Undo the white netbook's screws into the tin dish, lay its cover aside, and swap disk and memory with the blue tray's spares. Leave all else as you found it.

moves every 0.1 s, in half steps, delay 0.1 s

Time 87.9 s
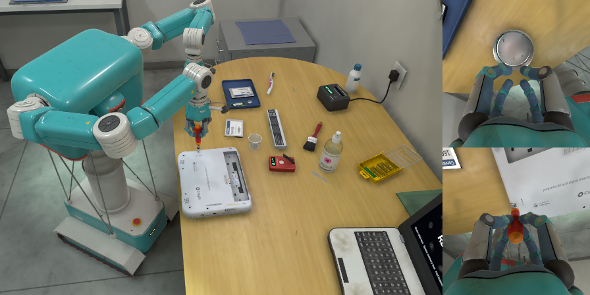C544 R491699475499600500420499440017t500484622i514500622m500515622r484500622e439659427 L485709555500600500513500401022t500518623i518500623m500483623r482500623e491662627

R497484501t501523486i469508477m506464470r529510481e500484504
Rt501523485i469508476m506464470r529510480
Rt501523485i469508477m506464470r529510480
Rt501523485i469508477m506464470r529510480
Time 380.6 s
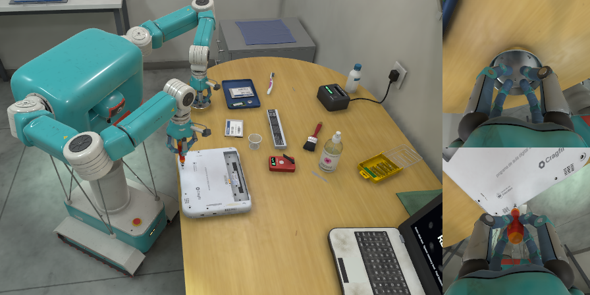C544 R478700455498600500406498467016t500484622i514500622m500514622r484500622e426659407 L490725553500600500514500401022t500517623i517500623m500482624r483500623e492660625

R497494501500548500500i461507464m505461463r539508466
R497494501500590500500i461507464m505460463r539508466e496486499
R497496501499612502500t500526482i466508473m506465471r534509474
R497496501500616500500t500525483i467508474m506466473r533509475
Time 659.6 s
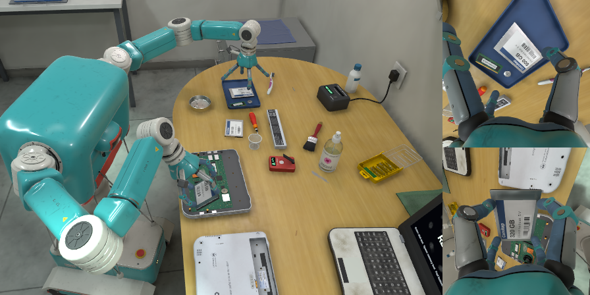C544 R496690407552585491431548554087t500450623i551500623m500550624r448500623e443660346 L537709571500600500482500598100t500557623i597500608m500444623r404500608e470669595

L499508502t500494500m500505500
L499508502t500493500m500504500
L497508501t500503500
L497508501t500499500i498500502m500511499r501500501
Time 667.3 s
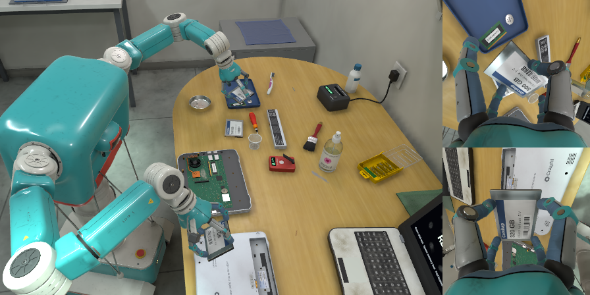C544 R505693371552585491431548554087t500450623i551500623m500550624r448500623e422662332 L528701537543590499582461542055t500533623i576500622m500465622r425500622e466666598

R501498479 L477498408525578490500
R501498492 L476496405526578493500
L476496405526578493500
R498496499 L475496403526580493500
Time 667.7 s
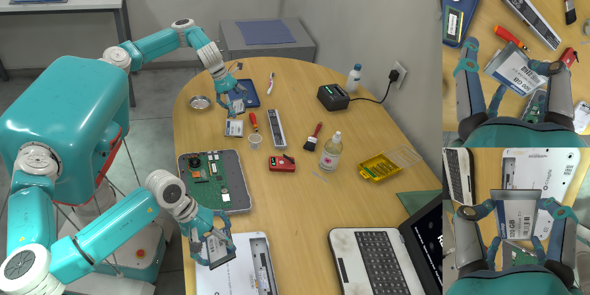C544 R506693367552585491431548554087t500450623i551500623m500550624r448500623e419662331 L524702516546588490586453483055t500533622i576500622m500465622r425500622e474668590

L475496403527580491500
R497496501 L474496405527578491500
L469498405526578488500
L469496405524578488500
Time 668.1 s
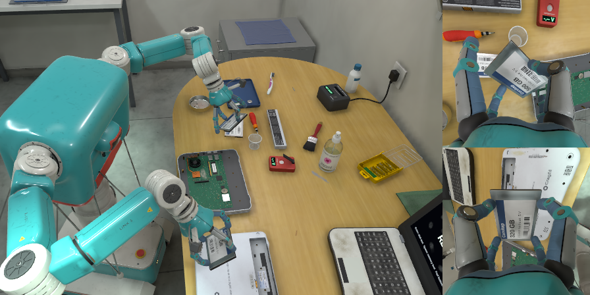C544 R506693367552585491431548554087t500450623i551500623m500550624r448500623e419662331 L519702495543588481557458430055t500533622i576500622m500465622r425500622e484669577

L469496405525580486500
L469496407525578484500e523486427
L468496409525578486500e519482428
L467494413527578491500
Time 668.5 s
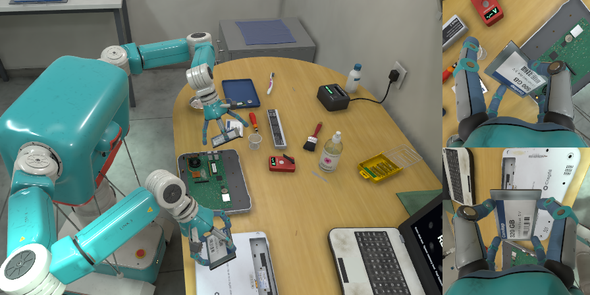C544 R506693367552585491431548554087t500450623i551500623m500550624r448500623e419662331 L513702474539588474503471404055t500533622i576500622m500465622r425500622e490668561

L470496416529576496500
L473496424532572501500
L474496428532570506500
L476496433531566508500
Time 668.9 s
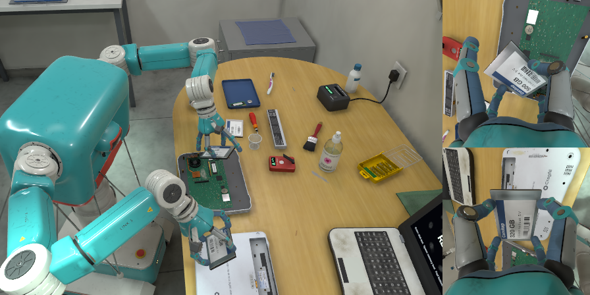C544 R506693367552585491431548554087t500450623i551500623m500550624r448500623e419662331 L507702456526594477450492413055t500533622i576500622m500465622r425500622e493664543

L475498435529566509500
L476504438528568511500
L476512440527570512500
L478522440524572511500
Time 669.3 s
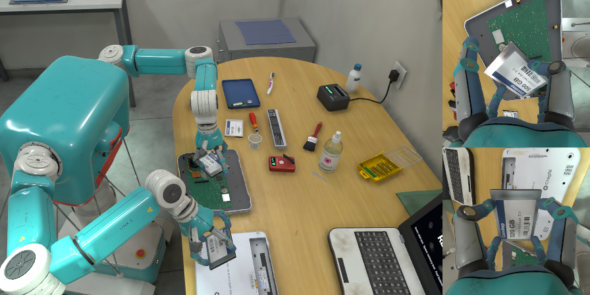C544 R506693367552585491431548554087t500450623i551500623m500550624r448500623e419662331 L502703443509599490415502448055t500533622i576500622m500465622r425500622e491661522

L477532442518570509500
L479546447511544506500
L483552459505516504500
L491546479
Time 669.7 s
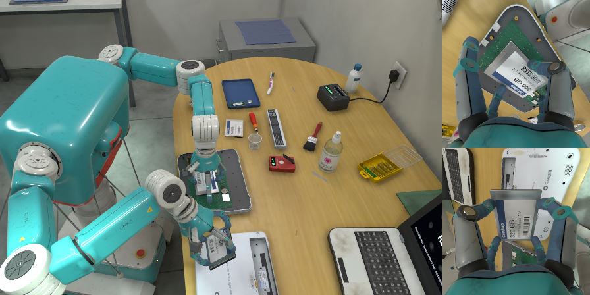C544 R505693367552585491431548554087t500450623i551500623m500550624r448500623e419662331 L497712431500600500401500485055t500533622i576500622m500465622r425500622e485664503

L496530492
L498512499
hold
hold
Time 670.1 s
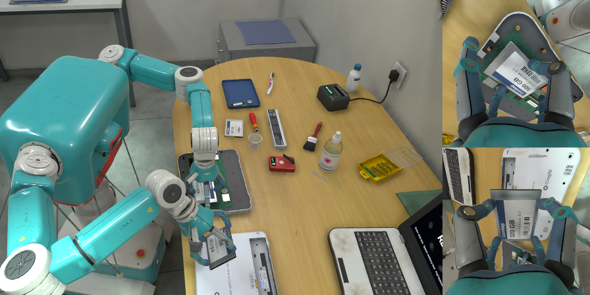C544 R506693367552585491431548554087t500450623i551500623m500550624r448500623e419662331 L497718429500600500401500485055t500533622i576500622m500465622r425500622e483668500

hold
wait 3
R497494501
hold
hold
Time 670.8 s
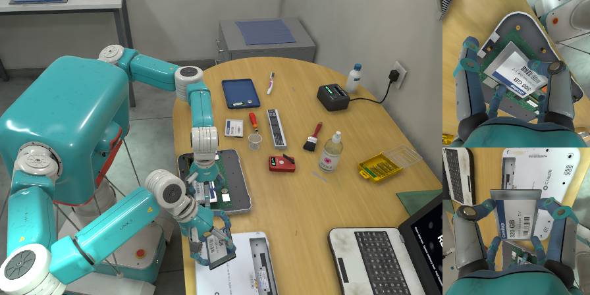C544 R505693367552585491431548554087t500450623i551500623m500550624r448500623e419662331 L497718429500600500401500485055t500533622i576500622m500465622r425500622e483668500

hold
L497506501500502500500
L497514503
L497514503
L499508502
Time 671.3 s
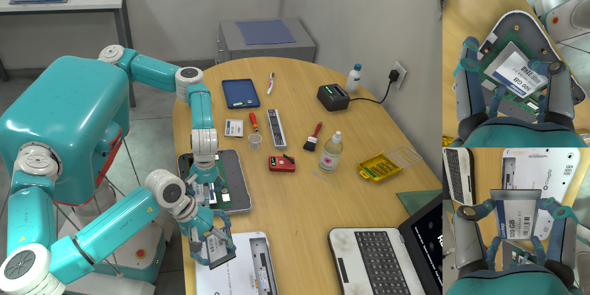C544 R505693367552585491431548554087t500450623i551500623m500550624r448500623e419662331 L496720429499600500401500486055t500533622i576500622m500465622r425500622e483669500

L499508502
L497508501
hold
hold
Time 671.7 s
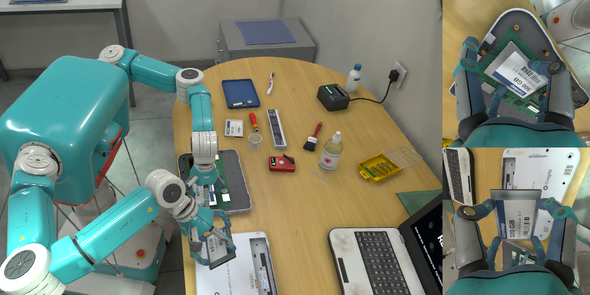C544 R505693367552585491431548554087t500450623i551500623m500550624r448500623e419662331 L496722429500600500401500486055t500533622i576500622m500465622r425500622e484670501

hold
Lt500488496i501500499m500519494r498500499
Lt500497499i509500495m500508498r490500494
Lt500507500i516500490m500495500r486500492
Lt500511501i515500491m500491501r483500489
Lt500512501i511500492m500489501r487500491
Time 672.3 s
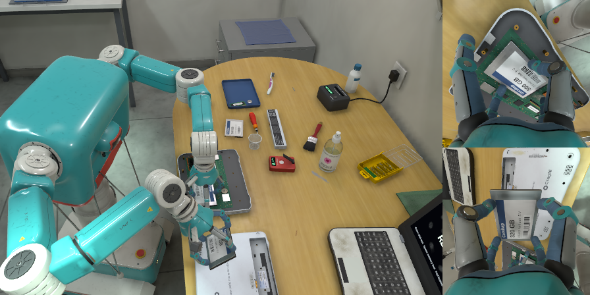C544 R505693367552585491431548554087t500450623i551500623m500550624r448500623e419662331 L496722429500600500401500486055t500534622i583500618m500465622r417500618e484670501

Lt500510501i507500494m500489501
Lt500503500m500496500r496500497
Lt500499500i502500498m500499500
Li502500498m500502500
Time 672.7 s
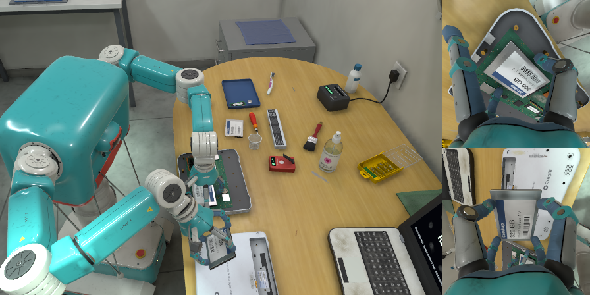C544 R505693367552585491431548554087t500450623i551500623m500550624r448500623e419662331 L496722429500600500401500486078t500546623i592500612m500454623r405500609e484670501

Li502500498
Li504500496
hold
Lr498500498
L500494500
L500488500
L497484501t500492500m500508500r499500499
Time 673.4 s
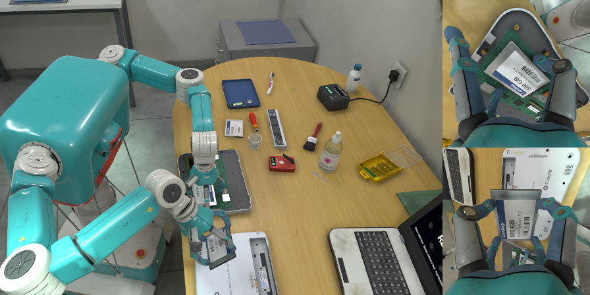C544 R505693367552585491431548554087t500450623i551500623m500550624r448500623e419662331 L497722429500600500401500486075t500544623i592500612m500456623r405500610e484670501

L497480501t500488500m500512500
L497482501t500488500m500512500
L499490502t500487500m500513500
Lt500487500m500513500
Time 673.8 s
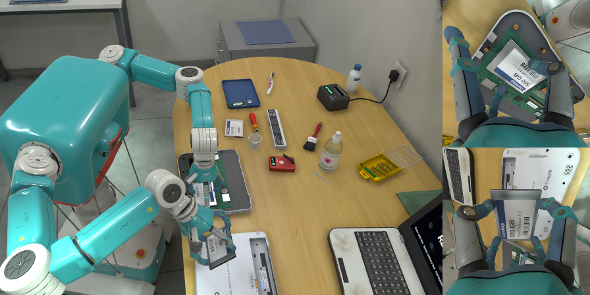C544 R505693367552585491431548554087t500450623i551500623m500550624r448500623e419662331 L496719430500600500401500486053t500532623i592500612m500467624r406500610e484669501

Lt500487500m500513500r498500498
L497498501t500487500m500513500
Lm500511499
Lt500490495i503500497m500515493r499500499
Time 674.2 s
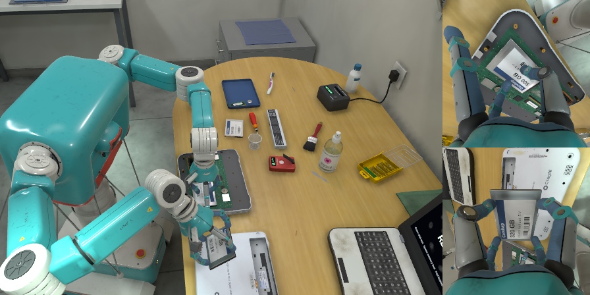C544 R505693367552585491431548554087t500450623i551500623m500550624r448500623e419662331 L496719430500600500401500486022t500516624i592500612m500481624r406500610e484669501

L499496502t500496499i504500496m500504499r498500498
Lt500492496i504500497m500510495
Lt500485491i501500499m500521487r501500500
L497498503t500502502i504500497m500498502r497500497
